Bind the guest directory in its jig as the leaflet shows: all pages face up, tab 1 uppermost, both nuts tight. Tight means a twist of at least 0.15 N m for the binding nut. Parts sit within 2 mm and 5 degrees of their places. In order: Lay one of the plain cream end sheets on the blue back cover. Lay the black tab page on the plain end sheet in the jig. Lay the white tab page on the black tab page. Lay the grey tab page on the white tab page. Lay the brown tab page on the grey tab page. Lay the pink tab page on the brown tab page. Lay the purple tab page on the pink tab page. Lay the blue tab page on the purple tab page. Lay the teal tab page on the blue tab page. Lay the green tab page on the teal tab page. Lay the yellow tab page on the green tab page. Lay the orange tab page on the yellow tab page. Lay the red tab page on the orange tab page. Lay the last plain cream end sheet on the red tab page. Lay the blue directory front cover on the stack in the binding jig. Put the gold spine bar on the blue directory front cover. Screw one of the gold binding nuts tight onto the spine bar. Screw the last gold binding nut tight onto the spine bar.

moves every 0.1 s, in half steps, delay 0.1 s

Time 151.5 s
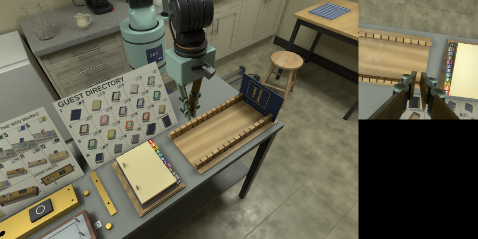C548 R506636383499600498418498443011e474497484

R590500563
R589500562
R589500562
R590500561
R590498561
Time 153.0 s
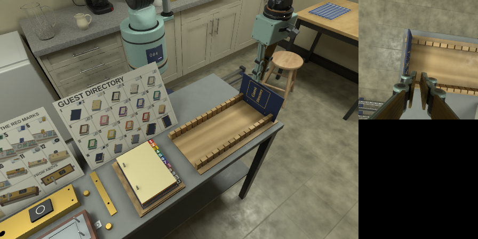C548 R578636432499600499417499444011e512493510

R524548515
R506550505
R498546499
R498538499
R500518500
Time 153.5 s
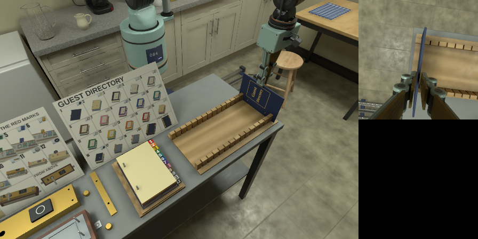C548 R585647437499600500417499444011e518498509

R500506500
hold
hold
R500500500500500500489
hold
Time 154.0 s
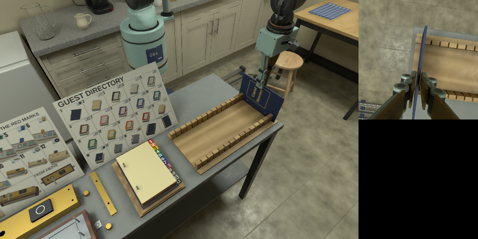C548 R585650437500600500418500443011e519499508

hold
hold
hold
hold
R500496500
R500480500
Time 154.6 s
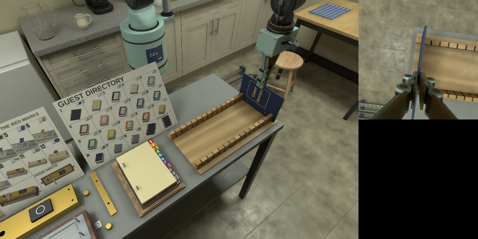C548 R585650437500600500418500443004e519499508

R500460500
R500438500
R500428500
R499434502
R500448500
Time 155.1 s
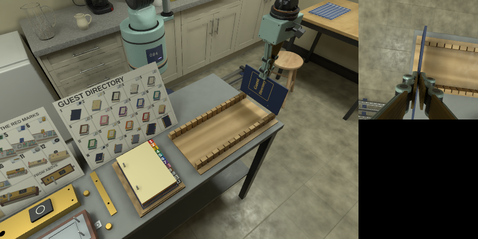C548 R585637437500600500418500443004e516494511

R501472498
hold
hold
R500500500
R497498500
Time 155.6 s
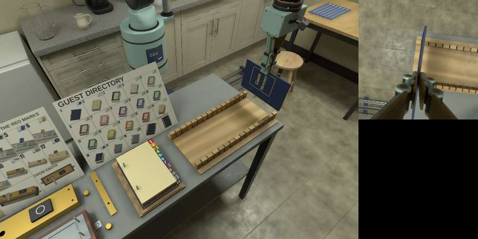C548 R585632437500600500418500443004e514492513

R485498490497500503500
R470498480496500505500
R452498467494500508500
R440498457492500512500
R431498452490500515500
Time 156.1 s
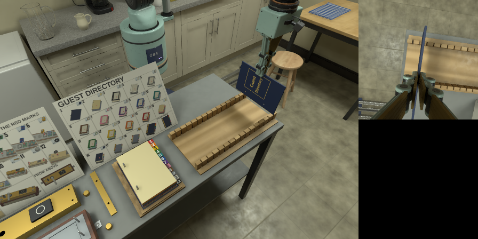C548 R579632433497600498418496443004e512491512

R429498451489500517500
R428498449487500518500
R426498448487500518500
R426502448489500517500
R425500449489500517500
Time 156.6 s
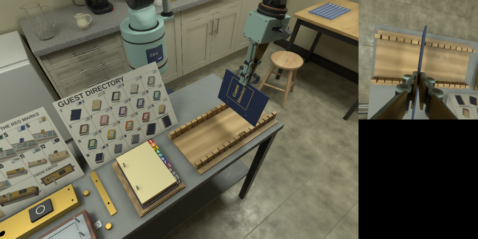C548 R558632418483598488419479445004e508491509

R425502449489500517500
R425502449487500518500
R425504447487500518500
R425504447487500518500
R425506447487500518500
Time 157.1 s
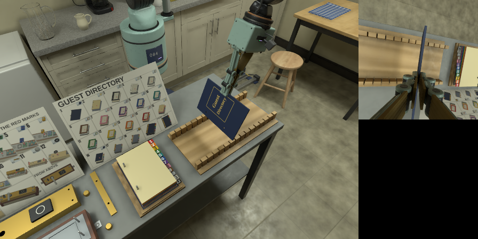C548 R539632405471594480423465447004e504493504

R425506449487500518500
R426506448489500517500
R425504447489500517500
R423506448489500517500
R423510448487498518500
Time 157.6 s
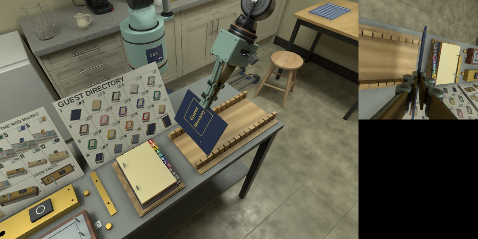C548 R517634390457586472429449452004e501496497

R425510447484498518500
R425512447484500518500
R428514449486500520500
R428518449485500521500
R426520448483498523500
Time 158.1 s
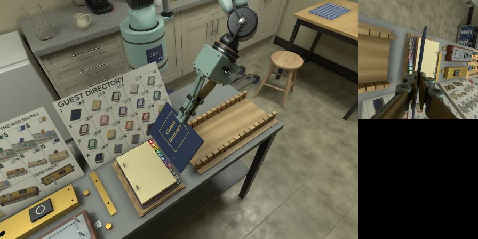C548 R496638376445575463438434458004e497501489

R426520448483498523500
R428522449483500523500
R431522452483500523500
R446524459486498520500
R459526471490498515500
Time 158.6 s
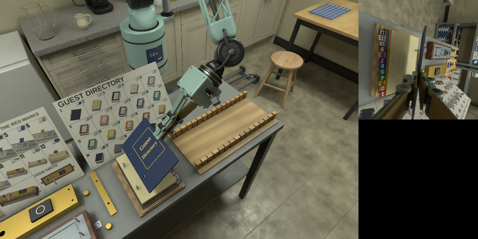C548 R477644362433559455451419467004e496512479

R477530483
R491534495496500505500
R500526500
R500518500
R500512500
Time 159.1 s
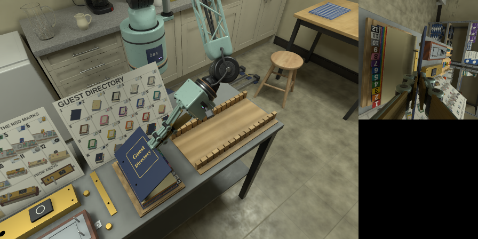C548 R473651359430553452456415471004e497521473

R500510500
R500510500
R500508500500500497524
hold
hold
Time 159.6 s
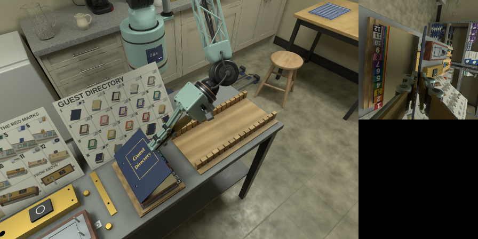C548 R473654359430552452457415471004e497523472

hold
hold
hold
R500502500501500498500
R500508500504500495500
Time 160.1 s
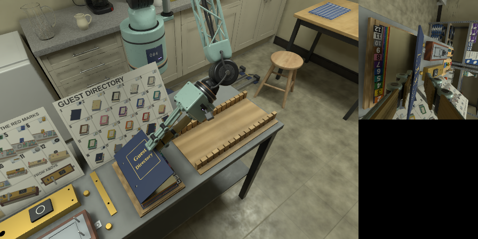C548 R473654359430553452456415470030e497523472

R500514500508500491500
R500518500509500486500
R502520501510500485500
R502518501511498483500
R498514499511498481500
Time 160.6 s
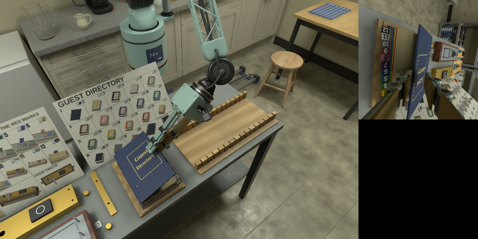C548 R473658359435563457448422464030e494521471

R496510499512500479500
R497510497515500479500
R497508497515500479500
R496506499514500478500
R498508499512500479500
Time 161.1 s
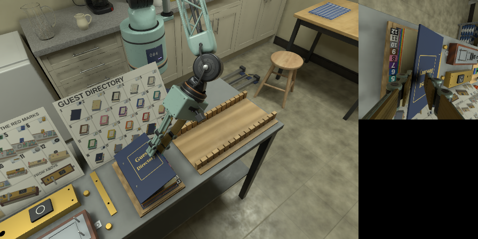C548 R473661359447577465436437456030e486517471

R498512499511500481500
R500520500511500483500
R502522501510500485500
R506520505510500485500
R511516509509500484500
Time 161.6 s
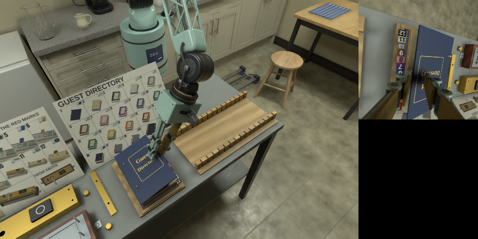C548 R473665359460588473428452451030e479516469

R515510510509498484500
R517504511509498486500
hold
R503500503
R500502500
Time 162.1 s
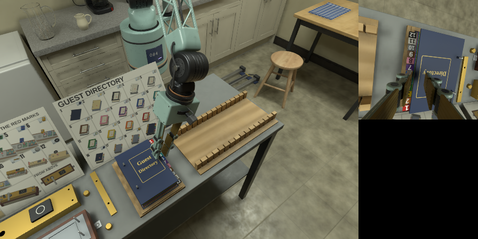C548 R476667361468592478424462447030e476516468

hold
R500498500501500498500
R502484501502500494500
R502466501506500490504
R499452504511500483500
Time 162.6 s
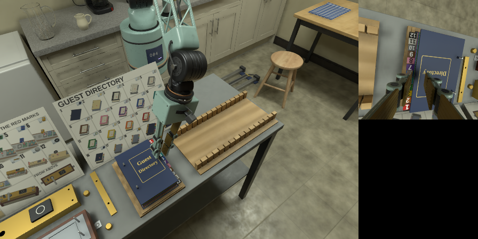C548 R476665362471594480423465447030e475515469

R495450506515500479500
R484462513518498476497
R477478517519496474500
R476492519518496476500
R479496516515496479500
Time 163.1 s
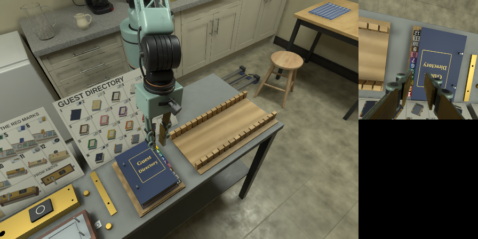C548 R473655365489599492420486442031e464509470

R484498513513496482500
R488500508509498486500
hold
hold
hold
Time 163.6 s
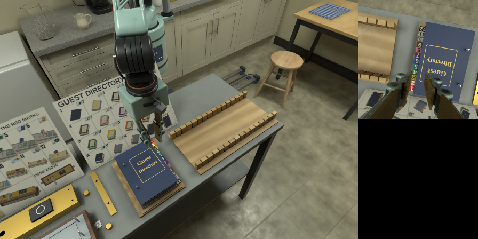C548 R470655367500600499420500440031e455510468

R499500502
hold
hold
B500497500
B500489500
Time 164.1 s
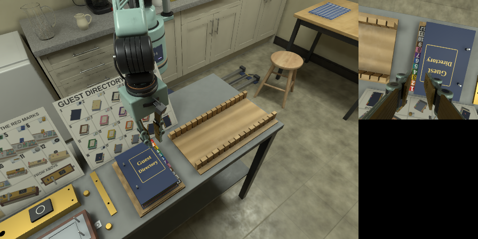C548 R470655367500600499420500440031e455510468

B500478500
B500466500
B500456500
B500448500
B500442500
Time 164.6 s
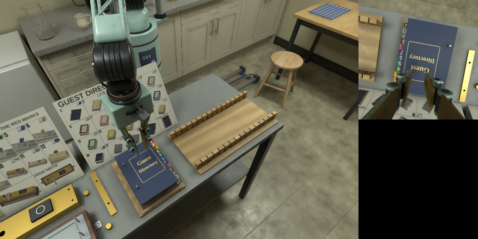C548 R457655358500600499420499440031e444510460

B500439500
B500438500
B500440500
B500444500
B500451499
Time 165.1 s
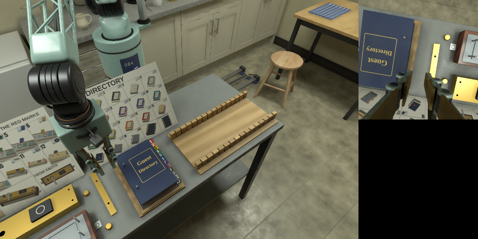C548 R429655339500600500420500440031e418510442

B500458500
B500468500
B500479500
hold
hold
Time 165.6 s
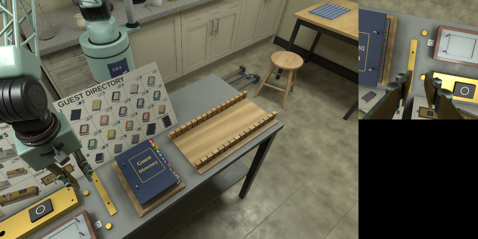C548 R415655329501600500420500440031e400510430

hold
hold
hold
hold
R515506510
R530518520
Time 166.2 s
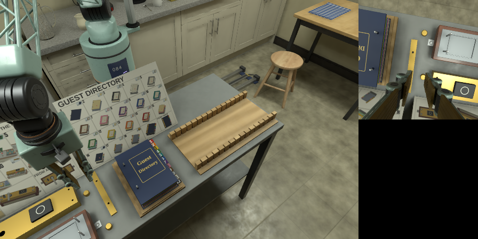C548 R415655329500600499420500440031e401510430

R539538528
R536558525502498501500
R517570511
R495570496
R485556493
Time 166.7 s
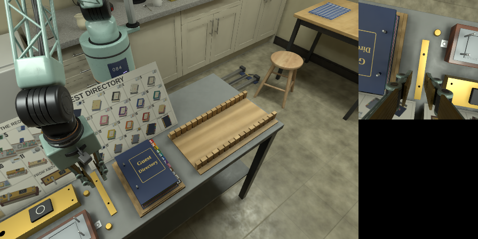C548 R423666335499600500420499439031e406513429

R491538495
R495518496
hold
hold
hold
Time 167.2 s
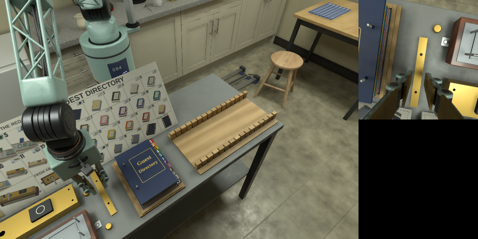C548 R420676333500600501420500439031e405519425

R502514501
R502526501
R500534500
R500534500
R500530500
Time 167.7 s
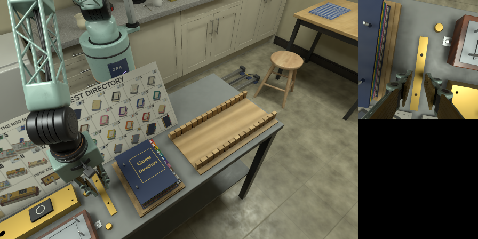C548 R421680333500600501420500439031e405521423

R501524498
R500510500
hold
hold
hold
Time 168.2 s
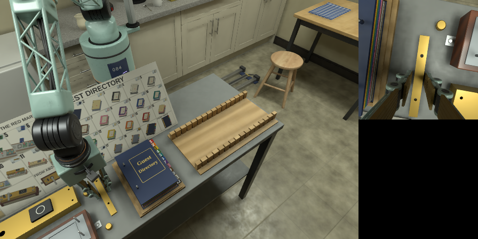C548 R421685333500600500420500439031e406524422

R500502500500500500469
hold
hold
hold
hold
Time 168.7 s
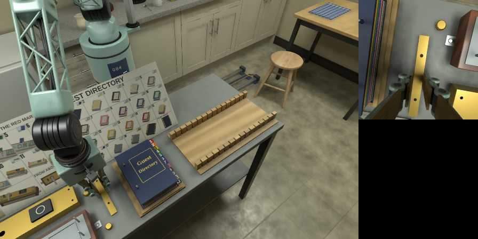C548 R421685333500600500420500439021e406524421

hold
R500496500
R501482498
R503464497
R507442495
R510428495
